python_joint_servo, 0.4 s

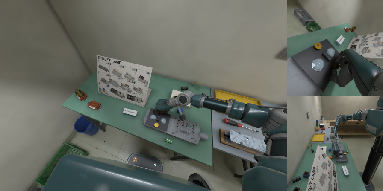R joints 73 47 -105 105 99 -36 -52, 426 -42 894, 5 2 -100, -10 99 1, 9, tips 16 30 107, 18 65 109, 7 45 69, -10 42 62, -21 41 56. Torso joints 800. Base. Camera 124 10 1510, 56 12 -82, 20 -98 0
arm.servo_j([1.270, 0.816, -1.840, 1.833, 1.728, -0.627, -0.904])
arm.gripper.move(0.009)
arm.move_thumb(0.016, 0.030, 0.107)
arm.move_index(0.018, 0.065, 0.109)
arm.move_middle(0.007, 0.045, 0.069)
arm.move_ring(-0.010, 0.042, 0.062)
arm.move_little(-0.021, 0.041, 0.056)
torso.move(0.800)
base.move(0.000, 0.000, 0.000)

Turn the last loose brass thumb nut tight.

arm.servo_j([1.269, 0.817, -1.841, 1.834, 1.727, -0.625, -0.904])
arm.gripper.move(0.015)
arm.move_thumb(0.015, 0.027, 0.107)
arm.move_index(0.021, 0.068, 0.109)
arm.move_middle(0.007, 0.045, 0.068)
